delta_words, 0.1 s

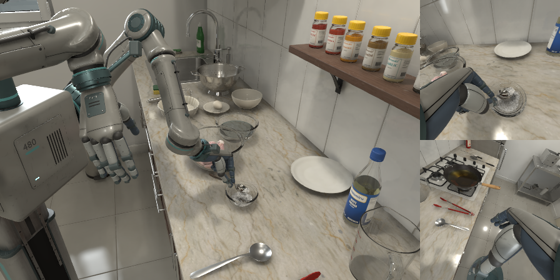R -150 318 476, 25 92 29, 11 27 -96, 93, tips 15 -10 122, 21 103 119, 4 105 123, -13 105 119, -28 101 98. L 61 573 692, 33 91 -27, -55 -4 -83, 0, tips 16 -42 123, 17 -57 121, 7 -34 71, -8 -29 64, -17 -31 57. Camera 1545, 0 52 85, 100 0 0

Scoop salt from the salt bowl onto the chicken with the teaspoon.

R right 0 L left 8 up 6 near 3 tipnear 2 ccw 7 tipright 4t501488496i501507498m500501499r500500499l501500501
